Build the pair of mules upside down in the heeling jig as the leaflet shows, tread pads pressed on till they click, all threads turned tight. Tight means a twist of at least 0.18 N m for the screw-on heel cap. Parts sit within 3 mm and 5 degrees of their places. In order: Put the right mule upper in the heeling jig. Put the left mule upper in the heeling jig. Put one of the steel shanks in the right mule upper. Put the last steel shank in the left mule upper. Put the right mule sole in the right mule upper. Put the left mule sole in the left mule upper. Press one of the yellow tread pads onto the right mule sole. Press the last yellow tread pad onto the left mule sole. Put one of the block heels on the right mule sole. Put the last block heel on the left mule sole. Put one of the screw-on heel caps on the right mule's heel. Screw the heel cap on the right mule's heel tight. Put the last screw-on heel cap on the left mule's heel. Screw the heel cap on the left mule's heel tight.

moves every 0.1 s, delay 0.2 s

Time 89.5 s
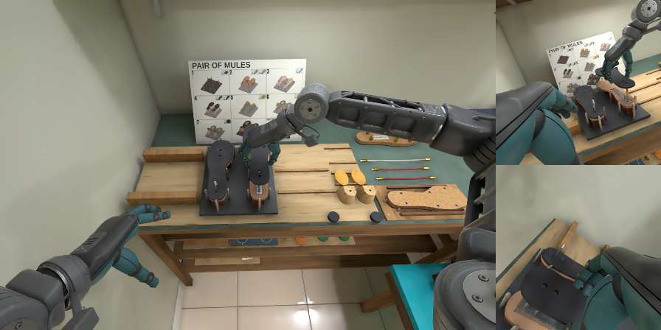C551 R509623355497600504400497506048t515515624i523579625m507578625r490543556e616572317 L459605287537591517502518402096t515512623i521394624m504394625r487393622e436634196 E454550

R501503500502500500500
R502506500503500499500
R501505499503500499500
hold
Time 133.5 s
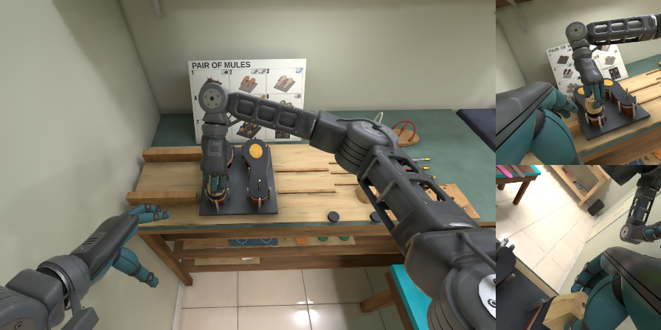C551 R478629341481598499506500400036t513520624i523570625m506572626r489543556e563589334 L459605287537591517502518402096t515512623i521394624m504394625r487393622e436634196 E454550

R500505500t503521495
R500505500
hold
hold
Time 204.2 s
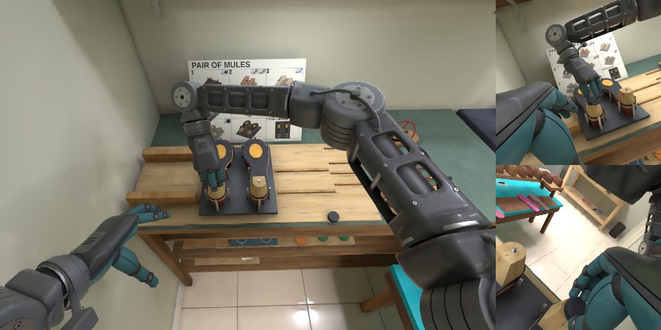C551 R478626341501600497526497403023t510527624i524563625m506567626r490542556e547567333 L459605287537591517502518402096t515512623i521394624m504394625r487393622e436634196 E454550

R499501499500506501500
hold
Rt516542480m499476489
hold
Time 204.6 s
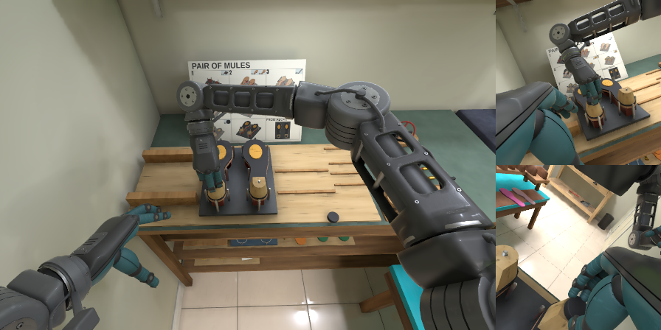C551 R478626341501600496514496401023t510527624i525562625m506567626r489543555e550568334 L459606287537591517502518402096t515512623i521394624m504394625r487393622e436634196 E454550

R499501499500507500500
R499501498500513500500t517542480
R499501499500511501500
R499502501501506501500t495521489i498487495m499480491
Rt494513494m499485494
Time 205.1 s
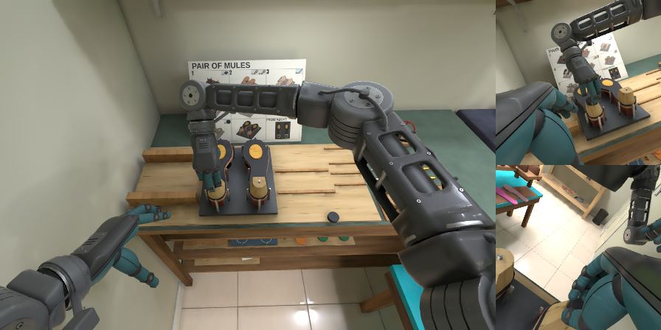C551 R478626341501600496509496400016t522531623i524559624m507566625r489543555e552568334 L459606287537591517502518402096t515512623i521394624m504394625r487393622e436634196 E454550

Rt494511495i498485495m498487495
Rt495508497i497486495m497488496
R499501504t494502499i498491497m499492497r501499502
R499501501t493486504i500505500m500504500r501498506
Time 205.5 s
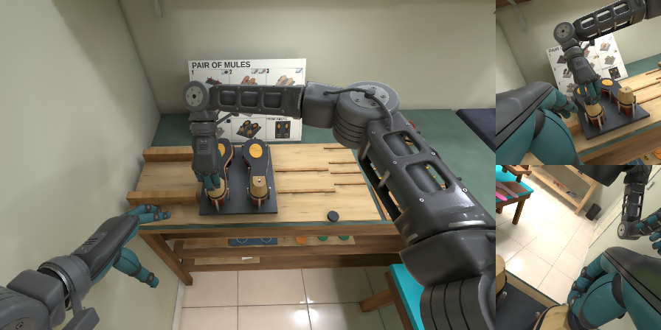C551 R477626339500600496502496400000t524550617i524557624m507558623r489543555e554568335 L459606287537591517502517402096t515512623i521394624m504394625r487393622e436634196 E454550

Rt492472506i501516501m500515501r500499507
R499501502500500500500t492470506i501517501m500518502r500500507
Rt492467506i500514501r500499505
Rt491466505i500506500m500505501r500499504
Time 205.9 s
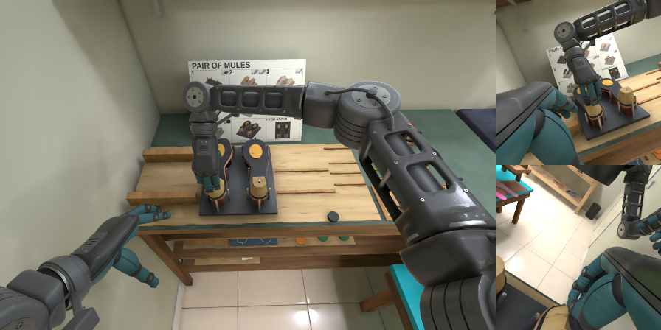C551 R478626339500600496501496400002t521545619i524562625m506563624r490541560e555568335 L459606287537591517502518402096t515512623i521394624m504394625r487393622e436634196 E454550

Rt489465504m500501500r500499502
Rt488462503
Rt487461502
Rt486461501
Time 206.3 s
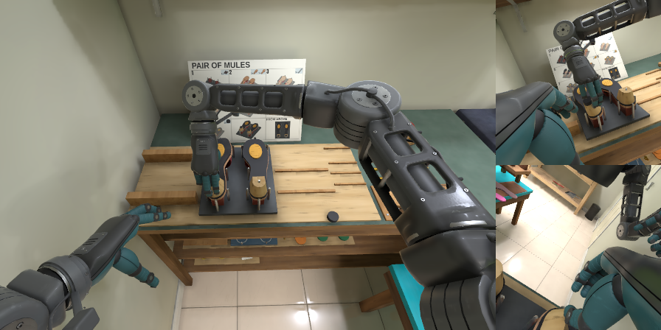C551 R477625338500600496501496400025t521535621i524575626m507576626r490540566e555568335 L459606287537591517502517402096t515512623i521394624m504394625r487393622e436634196 E454550

Rt485460500
Rt484459499
Rt492484498
Rt505515502
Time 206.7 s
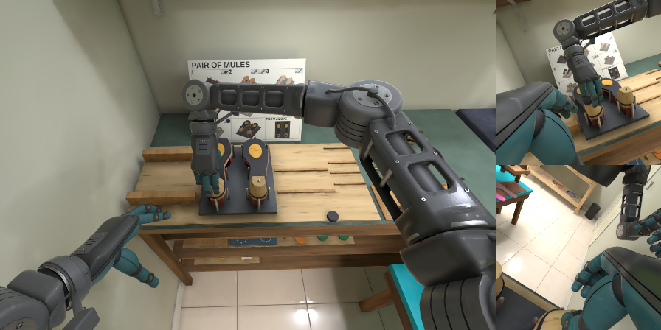C551 R477625339499600497500497400048t515512624i524575626m507576625r490540566e555568335 L459606287537591517502517402096t515512623i521394624m504394625r487393622e436634196 E454550

Rt508523503
Rt507520502
Rt504510500
hold
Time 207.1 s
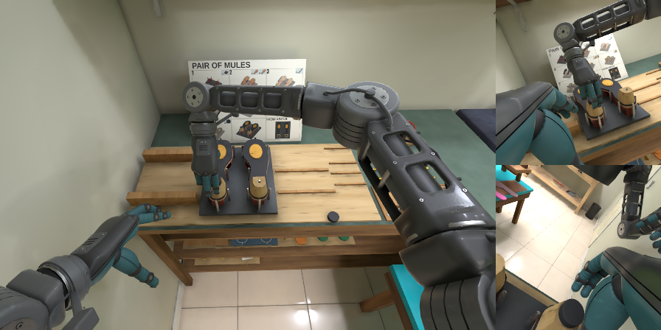C551 R477627339500600496501496400052t511508625i524575626m507576625r490540566e554568335 L459606287537591517502518402096t515512623i521394624m504394625r487393622e436634196 E454550

hold
R501498499t501502500e500496500
R501496497e501495500
R501496497
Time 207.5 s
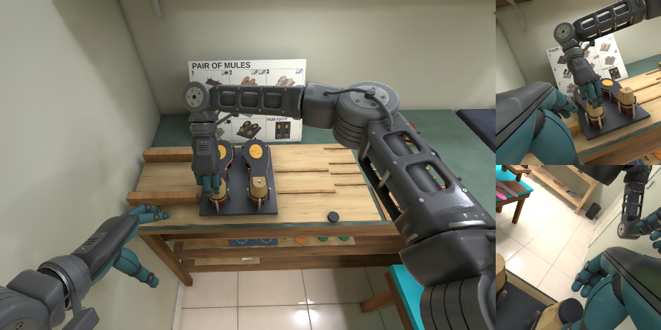C551 R477627339499600496501496400044t514517625i524575626m507576625r490540566e554568334 L459606287537591517502518402096t515512623i521394624m504394625r487393622e436634196 E454550

Rt501503499
R500501503500491500500t501504499
R500504508500478499500t501505499
R499504507501470499500
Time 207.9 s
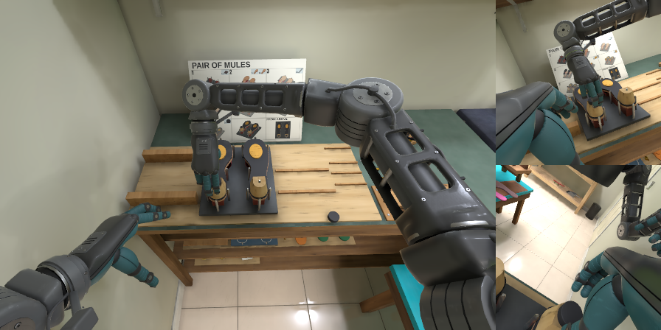C551 R478625339499600496501496400045t515516625i524575626m507576625r490540566e555566334 L459605287537591517502518402096t515512623i521394624m504394625r487393622e436634196 E454550

R498502503501468500500t500501500e471498494
R499501501500476500500t499499501
hold
Rt500498500
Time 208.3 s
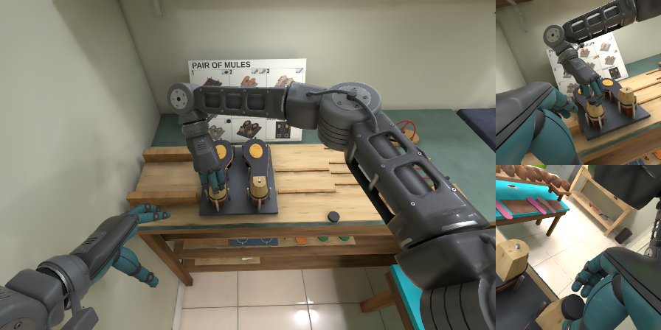C551 R477626341501600497538497408040t516520624i524575626m507576625r490540566e545567333 L459605287537591517502518402096t515512623i521394624m504394625r487393622e436634196 E454550

hold
Rt500503500i500497500m500497500
Rt500512500i500487500m500488500
Rm500488500
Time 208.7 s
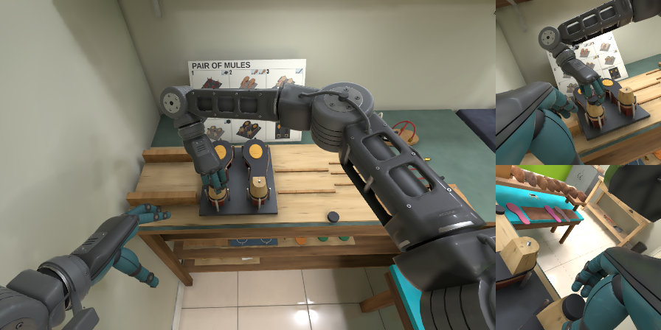C551 R477627341501600497547497412042t515518624i524575626m507576625r490540566e542567332 L459606287537591517502518402096t515512623i521394624m504394625r487393622e436634196 E454550

Rt500511500m500488500
Rt501510497i499496498m499497498r500500499
Rt503528489i498488495m499490494r500500497
Rt505542479i497480491m499482489
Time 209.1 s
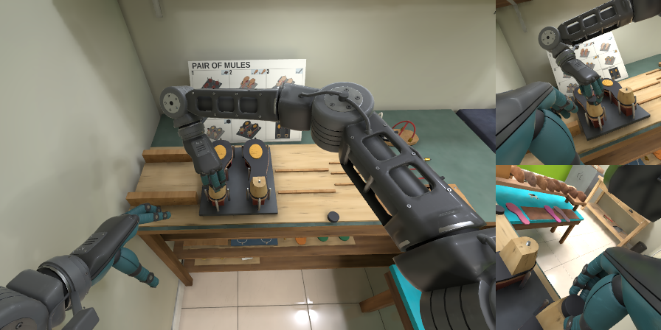C551 R477627341502600497546497412027t515525625i524567626m507567627r490540566e542567332 L459606287537591517502518402096t515512623i521394624m504394625r487393622e436634196 E454550

Ri497479492r500500497
R500500499t505543479i496476491m499478490r500500497
R501500500500499500500
R500500500500500500500r500500497
